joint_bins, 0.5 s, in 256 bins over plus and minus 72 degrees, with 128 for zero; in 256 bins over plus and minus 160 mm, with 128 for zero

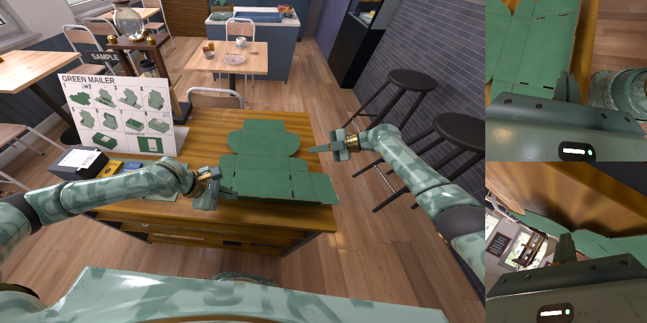R joints 53 37 -43 60 129 -80 77, 597 -224 863, 20 79 -58, -77 -24 -59, 0. L joints 45 50 -67 131 70 -59 -7, 362 58 886, 19 -67 -72, -97 -1 -25, 3. Torso joints 316. Base. Head 6 53. Camera 148 7 1344, 60 6 -80, 10 -100 0

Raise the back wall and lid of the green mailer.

127 111 139 99 134 141 112 0 121 133 130 125 129 149 111 0 128 128 128 128 128 128
